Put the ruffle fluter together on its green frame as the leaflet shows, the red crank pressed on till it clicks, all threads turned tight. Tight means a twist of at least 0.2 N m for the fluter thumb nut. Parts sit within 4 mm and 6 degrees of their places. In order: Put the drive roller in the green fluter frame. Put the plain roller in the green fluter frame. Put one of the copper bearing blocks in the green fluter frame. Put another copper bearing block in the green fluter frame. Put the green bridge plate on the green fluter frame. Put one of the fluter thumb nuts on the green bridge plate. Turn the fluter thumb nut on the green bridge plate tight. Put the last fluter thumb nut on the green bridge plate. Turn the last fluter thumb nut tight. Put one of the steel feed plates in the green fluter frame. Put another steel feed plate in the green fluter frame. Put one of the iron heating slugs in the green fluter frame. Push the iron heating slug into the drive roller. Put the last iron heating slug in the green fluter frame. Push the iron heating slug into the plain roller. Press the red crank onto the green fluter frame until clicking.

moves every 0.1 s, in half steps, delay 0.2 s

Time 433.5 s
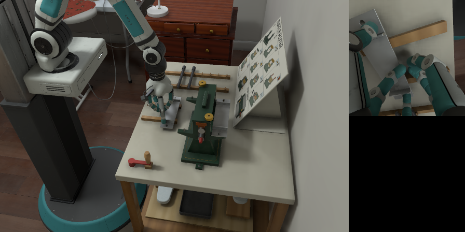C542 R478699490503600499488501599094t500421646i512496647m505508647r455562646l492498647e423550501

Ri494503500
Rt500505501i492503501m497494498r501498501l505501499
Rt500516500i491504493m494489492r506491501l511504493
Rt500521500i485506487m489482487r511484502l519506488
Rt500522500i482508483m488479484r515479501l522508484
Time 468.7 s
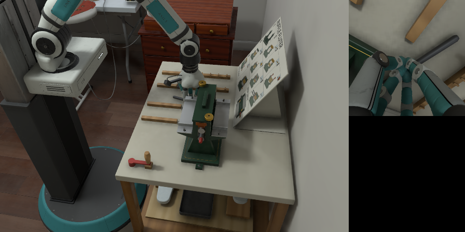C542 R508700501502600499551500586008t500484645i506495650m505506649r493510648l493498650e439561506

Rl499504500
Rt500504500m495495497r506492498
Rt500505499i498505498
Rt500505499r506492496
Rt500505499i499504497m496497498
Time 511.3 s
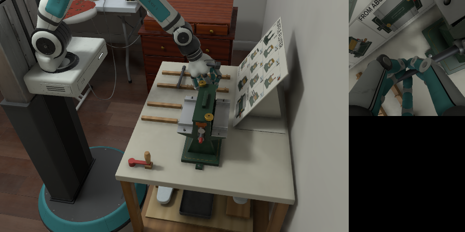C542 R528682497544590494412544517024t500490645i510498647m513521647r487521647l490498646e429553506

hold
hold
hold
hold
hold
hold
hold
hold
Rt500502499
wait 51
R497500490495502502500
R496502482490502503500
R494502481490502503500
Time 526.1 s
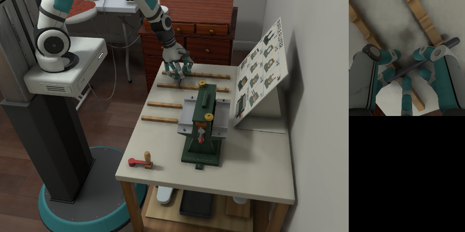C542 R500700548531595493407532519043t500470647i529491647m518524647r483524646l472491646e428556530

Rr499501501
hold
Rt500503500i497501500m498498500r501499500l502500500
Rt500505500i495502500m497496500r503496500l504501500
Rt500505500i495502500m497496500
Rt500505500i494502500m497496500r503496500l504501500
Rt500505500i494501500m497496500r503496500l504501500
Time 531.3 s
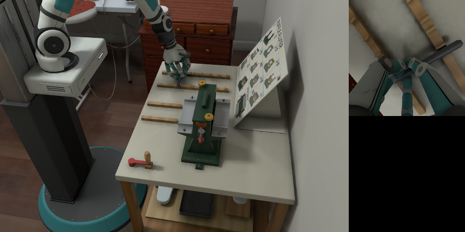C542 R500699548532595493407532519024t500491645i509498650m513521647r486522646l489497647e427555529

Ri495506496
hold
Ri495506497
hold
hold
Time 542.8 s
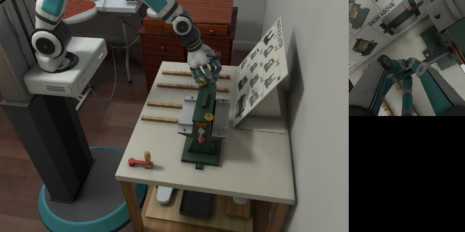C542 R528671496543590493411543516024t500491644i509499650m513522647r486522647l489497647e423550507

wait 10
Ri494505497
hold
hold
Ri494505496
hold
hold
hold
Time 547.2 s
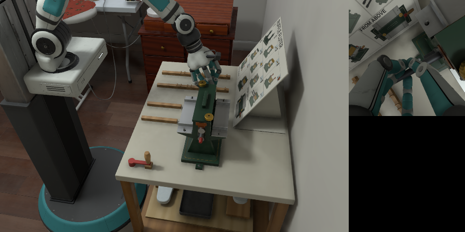C542 R527673492541590483411543514024t500491644i509498650m513522647r486522646l489498647e424551507

R499500504497500501500t500479500i521497498m503500499r498500500l482496500
Rt500485501i519496498m502500500l484496501
R498498499498500499500t500494500i513496497r498501500l491497500
Rt500499501i505497498m501500500l498498500
Rt500501501i499498500
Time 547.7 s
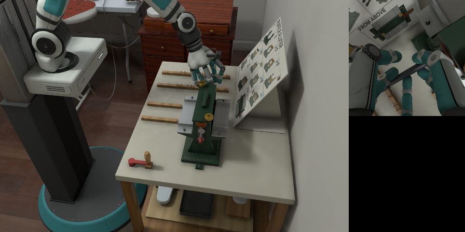C542 R527673493540589479410543512040t500471645i526495648m516522647r485522646l474494647e425551508

Rl502500500
Rt500502500i497500501
Rt500501500
Rt500501500i498500500l501500500
hold
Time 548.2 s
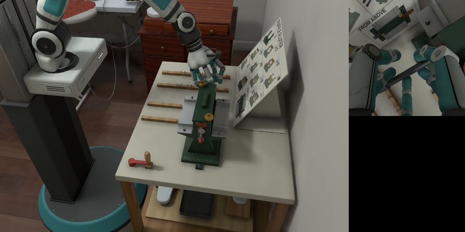C542 R527673493540589479411543512041t500471646i528492647m517523647r484523647l473492647e425551508

Rm500499499
Rt500501501i499499500l501499500
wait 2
R490478511500502500500t500501500i498501500m501500500r501499500l502501500
R479458529497504503500t500505500i494502500m501501501r503496500l505502500
R473448554489514507500t500505500
R479452573480524508500t500505500i494502499m500501500r503496500l505502500
R508470581470532500500t500506500i494502500r503496500l505502500
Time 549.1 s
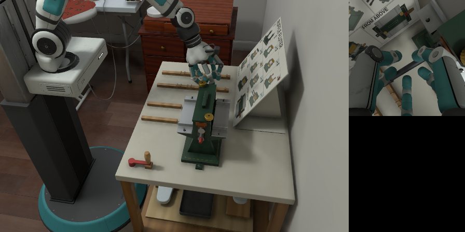C542 R525668497538589476410542514037t500475647i524492647m517523647r485521647l476492647e420548512

R536494580462538493500t500505500i495502500r503496500l505502500
R536524566457538489500t500506500i495502500r503496500l505501500
R524550547456534487500t500506500i494502500r503496500l505501500
R513558530457530483500t500506500i494502500r503495500l505502500
R503554520462522480500t500505500i494502500r503495500l506502500
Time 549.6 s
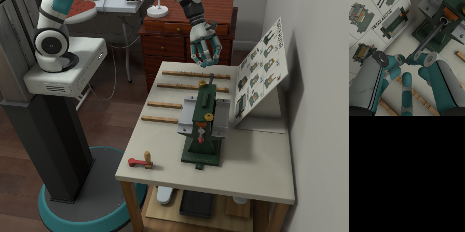C542 R528664515528577442417550526028t500483647i517495647m517523646r489516647l483495647e432557526

R497544514471516481500i496501499r503495499
R497532509476510485500t500503498i495501497m498497499r503497498l504501498
R498518506484506490500t500501499i498500499m500501500r501499499l502501499
R497506501m498498500r501498500l502501499
Rt500501500m498497501l502500500
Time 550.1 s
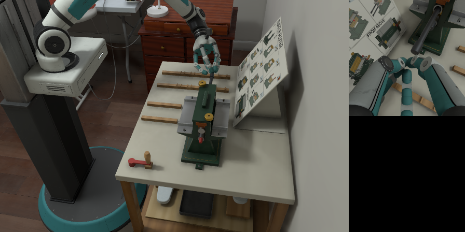C542 R530677521524548415432570521018t500489647i510498647m516522646r494510646l489497647e448579542

hold
Rm497496500
R496500488m497495500
R492500474m497495500
R491494459m497496500
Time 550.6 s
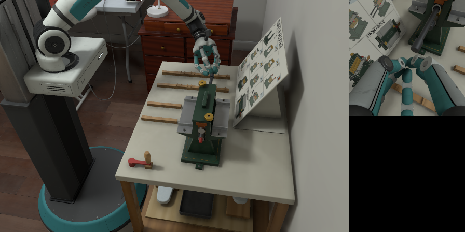C542 R530678521524547415433571521014t500489647i511498647m514519647r494509647l489496648e448579541

R487488451m496495500
R487488447m496495500
R487492440500498500500m496495500
R488492443m497495499
R488494443m497496499
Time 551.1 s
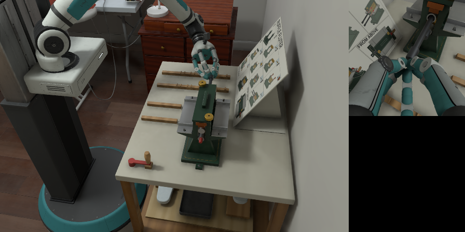C542 R528676510524547415433571521010t500489647i509498646m510513647r494509647l489496648e447574536

R488496445
R488496449
R490496456
R490496463
R492496470
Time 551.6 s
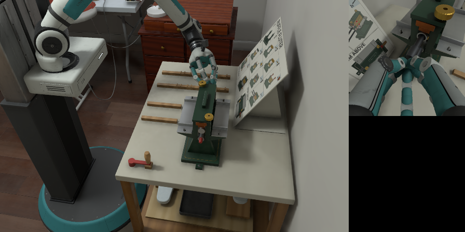C542 R525675494524547415433571520008t500488647i510498647m508511648r493509647l489496648e445569528

R493498477
R495498485
hold
hold
R498494523505506493500t500501499i503498501r500500499l501501499
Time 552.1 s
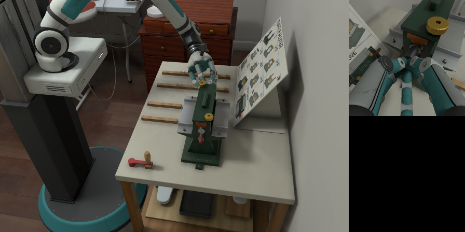C542 R524675488524547415433571520008t500488647i508498646m507511648r493509647l488496648e444568525

R496490554513510486500t500497499i507497501m501500498r498502499l498500498
R486488576526518473500t500494499i508497500m503503499r496505500l495498499
R477486585537528460500t500491499i509497500m505506499r495508500l492497499
R470486587546534454500t500490500i510497500m507509500r494509500l490497500
R468488586550536454500t500489500i511496500m507510500r493510500l489497500
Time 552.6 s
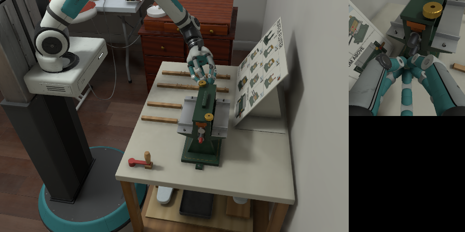C542 R522673501524555420448577537015t500484646i515495646m509512647r491512646l486495646e439564530

R468488584549540456500t500490500i511496500m507509500r493509500l489497500
R468488586550544460500
R465492587550546465500
R463496587550550467500
R459502587549552470500
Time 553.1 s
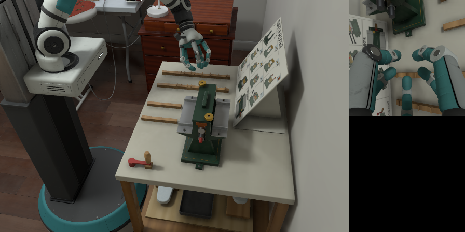C542 R515672524525575438496564576043t500470646i528491646m517523646r483524646l472491646e429557531

R456504589549554475500
R454504588548558479500
R453504587548560483500
R451508585547562487500
R449510584544564490500
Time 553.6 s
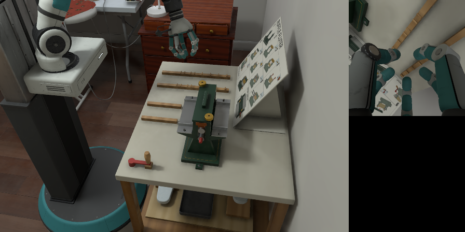C542 R504673550524590463552520583046t500469646i530490646m518525646r482525646l471491646e421552532

R444518580539564497500
R441522577538566501500
R441524573535566504500
R443522567532564507500
R450520557527556507500
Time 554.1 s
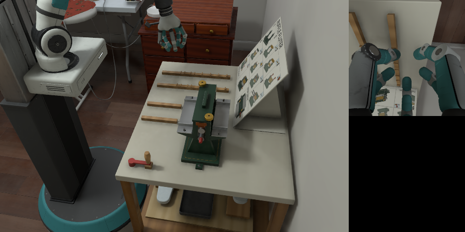C542 R488678576516598490594488532046t500469646i530490646m518525646r482525646l471491646e415551535

R458516547521548507500
R466514537516538508500
R474510525511526506500
R487504512507514505500
R495500502
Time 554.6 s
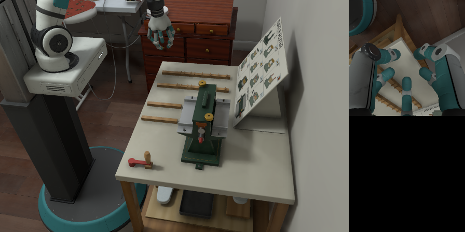C542 R477683590509600504598492484046t500469646i530490646m518525646r482525646l471491646e415551539

hold
hold
hold
B500497500
B500491500
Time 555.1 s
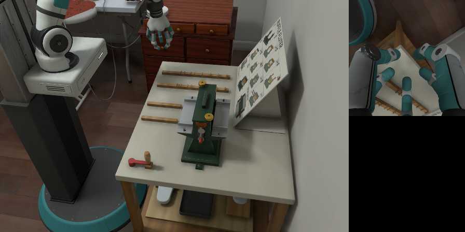C542 R476684591507600505598494480046t500469646i530490646m518525646r482525646l471491646e415552539

B501484500
R498496495501500498500 B501477500
B502471499
B502465499
B502459500
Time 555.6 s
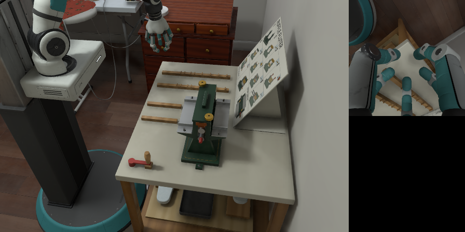C542 R475683583508600505598493480046t500469646i530490646m518525646r482525646l471491646e414551532

B502454500
B502450499
B503445499
B503441500
B503438500
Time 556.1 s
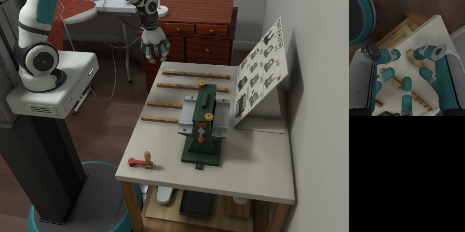C542 R471683558508600505598493480046t500469646i530490646m518525646r482525646l471491646e410551508

B503435499
B503432499
B504430499
B504429499
B504429499
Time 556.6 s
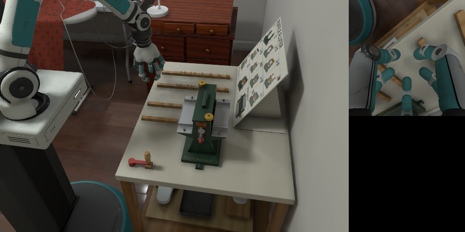C542 R466683518508600505598493480046t500469646i530490646m518525646r482525646l471491646e404551466

B503430499
B503430499
B503431500
B503433500
B503436499
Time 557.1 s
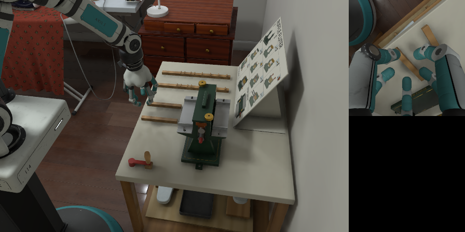C542 R460683479508600505598493479046t500469646i530490646m518525646r482525646l471491646e399551427

B503440499
B503443499
B503447499
B503452500
B502457500
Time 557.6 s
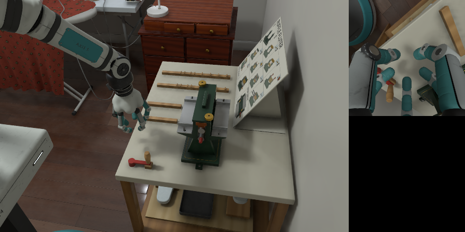C542 R456684449508600505598493479046t500469646i530490646m518525646r482525646l471491646e395551400

B502462500
B501468500
B501474499
B501480499
B501487500
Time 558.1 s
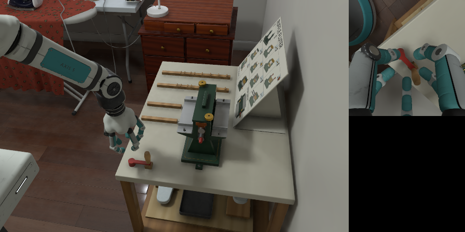C542 R453683427508600505598493479046t500469646i530490646m518525646r482525646l471491646e391552377

B500494500
hold
hold
hold
hold
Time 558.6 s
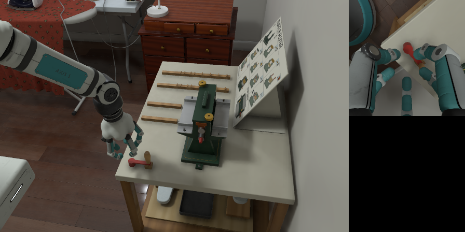C542 R452684423508600505597493479046t500469646i530490646m518525646r482525646l471491646e390552371

R500524500
R503550503500498500500
R506562506
R505560504500498500500
R502552501
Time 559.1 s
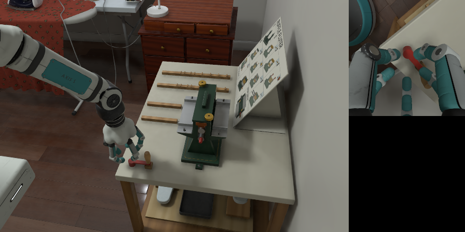C542 R453691423508600505598493480046t500469646i530490646m518525646r482525646l471491646e393554373

R502540501
R500522500
hold
hold
hold
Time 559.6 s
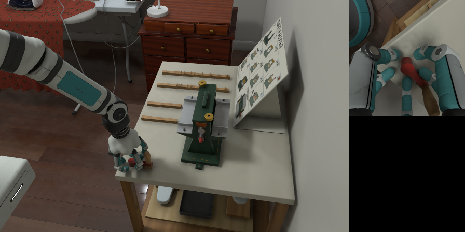C542 R454702424508600505598493480046t500469646i530490646m518525646r482525646l471491646e400560379

Rt500503500i497501500m498498500r502498500l502501500
Rt500504500i496501500m497496500r503497500l504501500
Rt500504500i496501500r503497500
Rt500504500i496502500m497496500r502496500l504501500
Rt500504500i496502500m497496500r502496500l504501500
Rt500504500i496502500m497496500r502496500l504501500
Rt500504500i496501500m497496500r503496500l504501500
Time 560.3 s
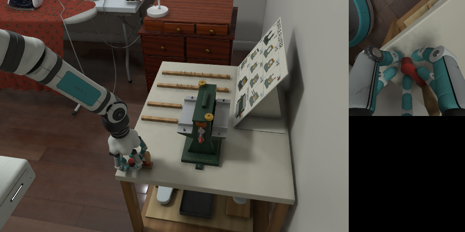C542 R454702424508600505598493480035t500475646i525492646m515521647r485521646l475492646e400560379

Rt500504500i496501500m500500499r503496500l504501500
Rt500504500i495501500m500501499r501500500l504501500
Rt500504500i495501500l504502500
Rt500499500i495502500l504502500
Ri499500500r500501500l505502500
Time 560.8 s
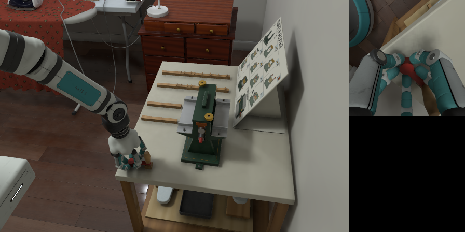C542 R454702424508600505598493480028t500480646i520494647m515519647r487517647l480493646e400560379

Rt500504498i494502497m496495498r505494497l506501497
Rt500513494i484505490m490487492r511485491l515504490
Rt500518490i475508483m484480485r516479484l523507483
Rt500516490i474507482m484482485l525507483
Rt500515491i474505483m485486488r515484486l524505484
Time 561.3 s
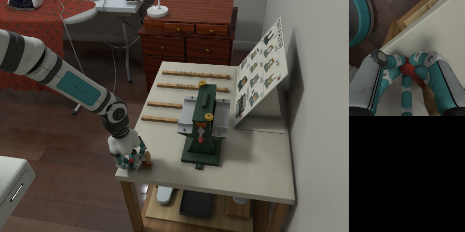C542 R454702424508600505598493480022t500484645i517496646m514516645r488515645l483495646e400560379

Ri474504483
Rm485487489r516484487l524504484
Ri474503483
hold
R504484499502502501500
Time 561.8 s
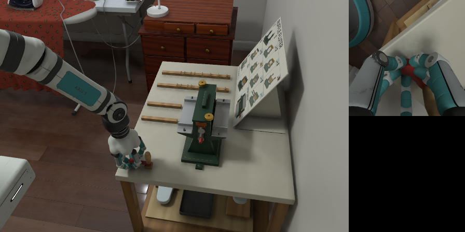C542 R454702424508600505598493480018t500485644i517497645m513513644r488513645l484496645e400560379

R512460502503508503500i474503483m484488489l524504484
R531444509510520508500
R555442513519536517500i473502483m483488489r517485486l525503484
R568450511527546526500
R571458508532546530500
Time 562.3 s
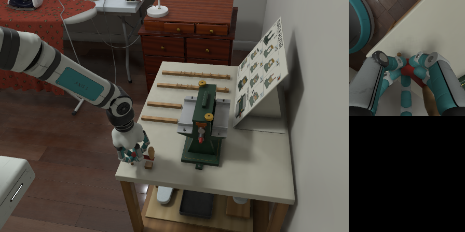C542 R458694426504599510595500469018t500485644i517497645m513513644r488513645l484496645e399558376

R566468500536544532500
R561478490536544532500
R557486482538542530500i473501482m483489488r518485486
R553494476540540531500
R549498470540540531500
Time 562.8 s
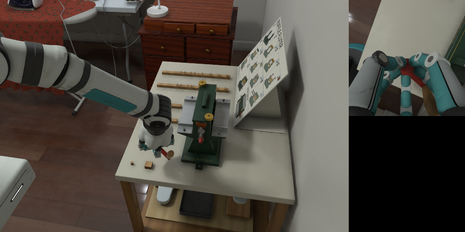C542 R477685427486589543568540439018t500485644i517496646m513513644r488513645l484495645e411564368

R543498468543538530500
R537496466544538526500i473500483m482490488r519486486l525503484
R535496466545538524500
R533496465547538523500
R534498463548540521500
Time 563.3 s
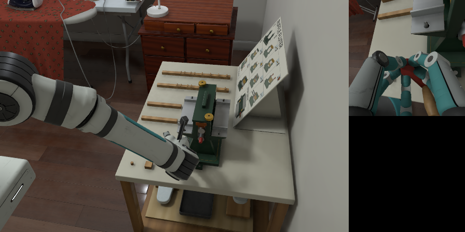C542 R490683420488560579528579445018t500485644i516496645m513513644r488513645l484495645e425573357

R535500466547540517500
R538502471544540513500
R545504480540536508500
R553504495534530501500i472500482m481491489l525502484
R545502511522520497500
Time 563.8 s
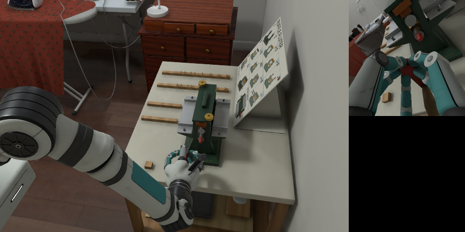C542 R503683412518517597498599483018t500485644i516495645m512513644r488513645l484495645e435587347

R524498528
R509496529503502499500i476503484m481489488r520486485l521506486
R501496515i484509489m481485486r521484484l513512491
hold
Rt500511493i484513487m481485486r520483483l511513491
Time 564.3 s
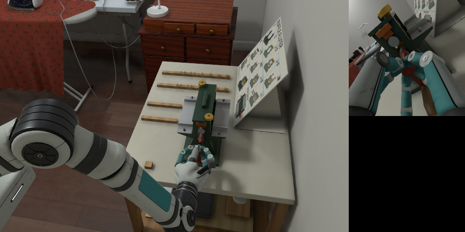C542 R511683416526507596498600494019t500488643i509489643m512516645r488515646l491490642e438593350

hold
R499496504496496501500t500510494r520481483l512514490
R500490513485490501500
R501488515484488503500t500508494i484511487m481483485r520480482l511514490
R502492513491494501500t500508495l510515491
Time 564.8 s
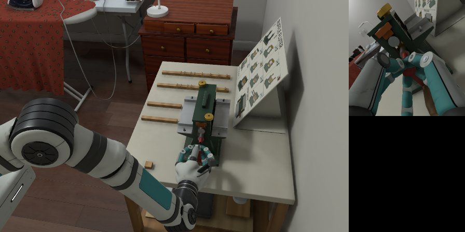C542 R511682418523512597498599488019t500490643i508491643m513518646r488518646l490493643e437592351

R500498511
R500496506t500507496l509516491
R498496506l509517491
R500496506r519479481
R499498508t500506496r519478481l509517491
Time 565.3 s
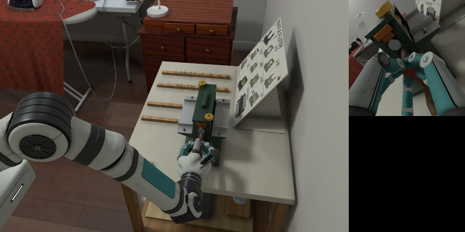C542 R511682421520516597498599484020t500490642i508491643m513518646r489518646l490494643e437591352

R499498508i483510486m480483484l508517491
R499498508t500505497l508518492
Ri485511488m480482484r519477480l508518491
hold
hold
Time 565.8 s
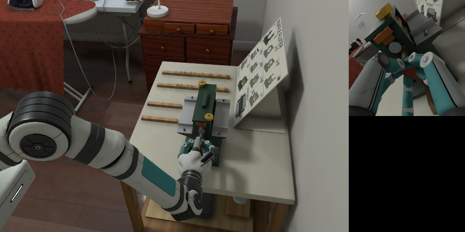C542 R512681422520515597498599485020t500490642i508491642m514517646r489519646l489495643e437591353

R498500506
Rt500504498m478483483r518476480
R499500504i485510489
R497498501
R497498503
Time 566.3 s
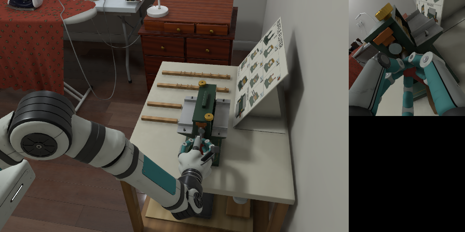C542 R512681423520515597498599485020t500490642i508491642m514517646r490519646l488496643e437591354

Ri485511487m477484483r518476479l510515490
R497496501
R497496501500502500500
R499496504t501503498i485512487r518475479l511515491
R499496504
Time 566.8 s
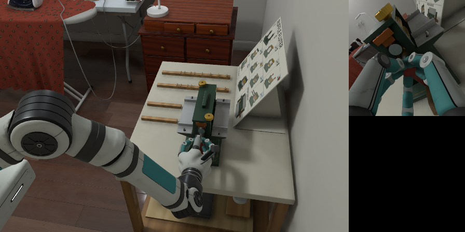C542 R512681424520516597498599484020t500490643i508491643m514517645r489519646l488497643e437591354

R499498504498502499500
R499498504t501502499i485513487m477484483r518475479l511514491
R498496506498502499500
R500496506
R500498506498500499500t501502499i485514486
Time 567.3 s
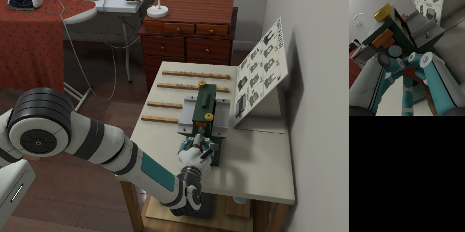C542 R512681425522517596497599483019t500490643i508491643m514517645r489518646l488496644e436590355

hold
R500498506496500499500t501501500i485515486m476484483r517475479
R498496506
R498496506498498499500
Rt501501500i485511488m476484482r518475478l512514490
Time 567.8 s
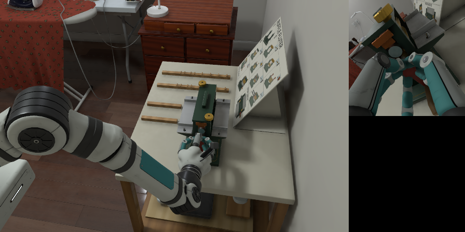C542 R512681425522519596498598481020t500490643i508491643m513517645r489518646l487496644e435589355

R497498497500502500500t501502499i486509489m476484482l512515490
hold
R498496499
Rt501501499i485511488r518475478
hold
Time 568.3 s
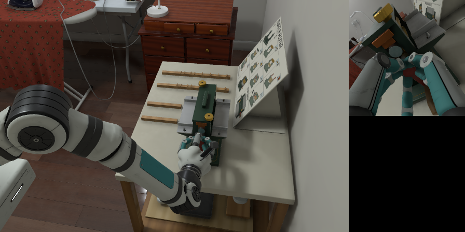C542 R512681425522519596498598481020t500490643i508491643m513517645r489518646l487496644e435589355

hold
R497496497t500510494i489508492m477484483l511513492
R498496495l510513492
R496496492t500507495i488509491l510514491
R495498490
Rl510514492
Rl510513492
Ri488510491r518474478
hold
R496498492500500500500t500504498i493506495m485490491r512483489l507506496
R496500492t500501499i499501499m497498498r502497498l501501499
R498500495t500499500i501500500m500501500r500501500l499500500
